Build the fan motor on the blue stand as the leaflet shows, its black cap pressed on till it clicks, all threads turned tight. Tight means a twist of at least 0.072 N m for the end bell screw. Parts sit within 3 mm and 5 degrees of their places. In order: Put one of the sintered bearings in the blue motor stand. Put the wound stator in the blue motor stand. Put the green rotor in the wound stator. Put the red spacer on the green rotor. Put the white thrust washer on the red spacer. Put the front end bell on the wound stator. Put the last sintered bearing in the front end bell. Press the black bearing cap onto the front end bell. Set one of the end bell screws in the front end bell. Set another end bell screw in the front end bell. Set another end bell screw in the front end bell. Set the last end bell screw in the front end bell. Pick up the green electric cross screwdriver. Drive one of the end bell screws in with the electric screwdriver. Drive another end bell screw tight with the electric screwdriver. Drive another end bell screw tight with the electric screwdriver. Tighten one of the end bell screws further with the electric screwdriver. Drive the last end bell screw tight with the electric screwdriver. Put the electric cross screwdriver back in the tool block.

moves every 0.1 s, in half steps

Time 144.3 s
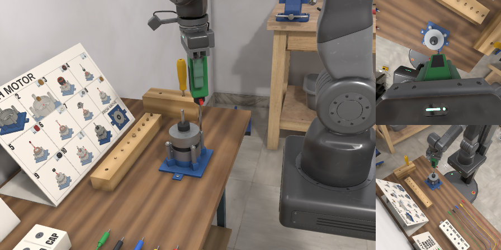C530 R498583447500600500482500598042e562470410

R501516498
hold
hold
hold
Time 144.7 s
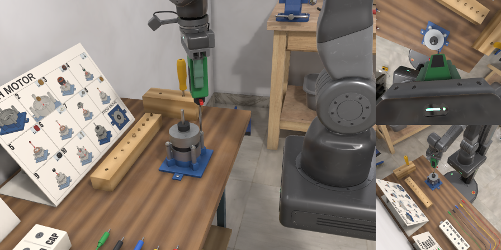C530 R498583447500600500482500598042e562470410

hold
hold
hold
hold
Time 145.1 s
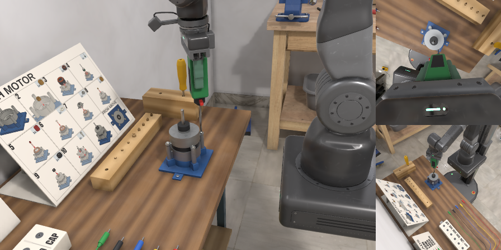C530 R498584447500600500482500598042e562470410

hold
hold
R502512501
hold
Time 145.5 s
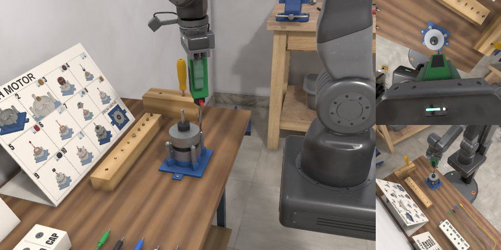C530 R498584447500600500481500598042e562470410

hold
hold
hold
hold
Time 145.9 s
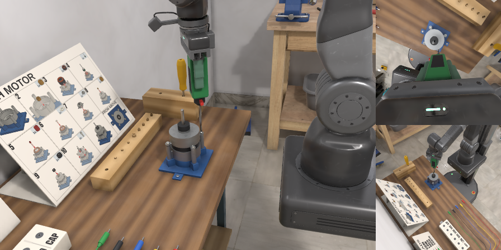C530 R498584447500600500480500598042e562470410

R500506500500504500500
R500498500500500500500
R500484500500498500500
R500468500500496500500
R502446501500498500500
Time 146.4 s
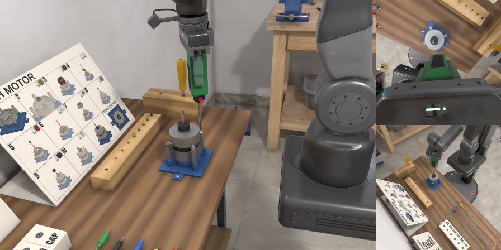C530 R497581447500600500479500598042e564470410

R496442507500504500500
R471452531500514500500
R446470556500522500500
R432486573498526499500
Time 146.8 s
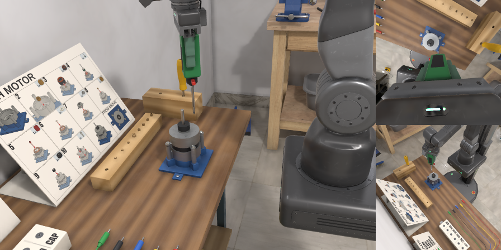C530 R492571454500600500488500599042e562470411

R428492578500524500500
R431496580502522501500
R438498584502522501500
R447498589502522501500
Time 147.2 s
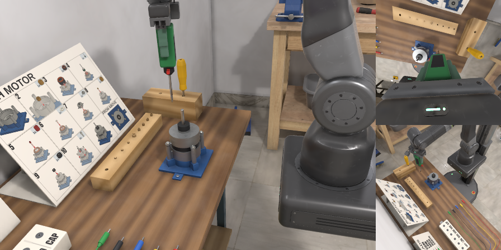C530 R477571471500600499505501600042e545474420

R456498594501522498500
R466498598500522500500
R472498600502522501500
R482498601502520501500
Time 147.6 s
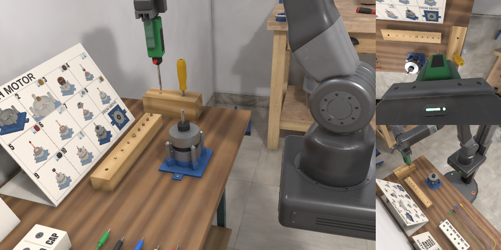C530 R469571492500600499522501598042e532481433

R488502600502520501500
R490512594502520501500
R491524584501518498500
R494540556501512498500
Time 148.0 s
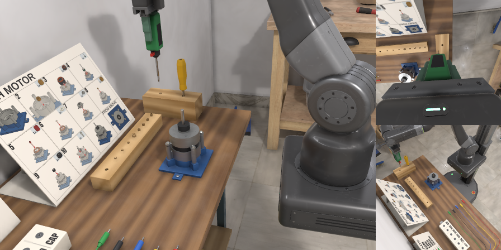C530 R466574513500600499535500594042e524489446

R498548527502506501500
R502540507
R501524498
R500510497
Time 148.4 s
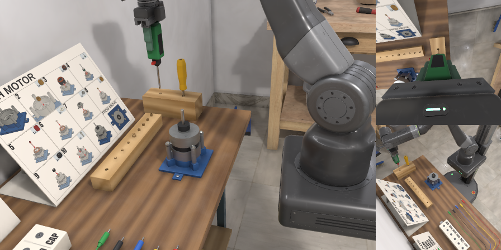C530 R465583517500600500538500593042e521492450

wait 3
R503496497
hold
R502496494
hold
